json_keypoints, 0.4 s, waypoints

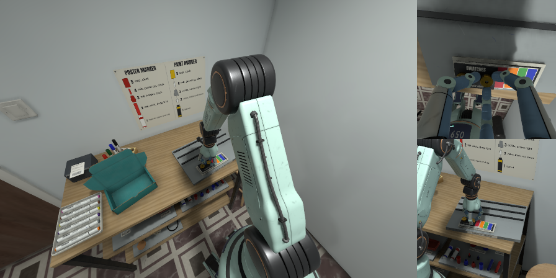R 402 -141 60, 0 0 -100, -48 -88 0, 26, tips 0 -22 146, 18 9 146, -18 11 146. Base. Camera 36 159 713, 55 -45 -70, -63 -78 0
{"arm": {"points": [402.6, -140.9, 179.6, 413.2, -121.0, 59.5, 391.3, -161.2, 59.7], "thumb": [0.0, -21.6, 146.0], "index": [18.3, 9.3, 146.2], "middle": [-17.6, 10.6, 146.2]}, "base": [0.0, 0.0, 0.000]}

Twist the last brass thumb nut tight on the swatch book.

{"arm": {"points": [402.8, -140.9, 179.0, 414.1, -119.2, 58.9, 390.9, -163.1, 59.1], "thumb": [0.0, -22.0, 146.1], "index": [20.4, 11.4, 146.1], "middle": [-19.6, 11.6, 146.2]}}
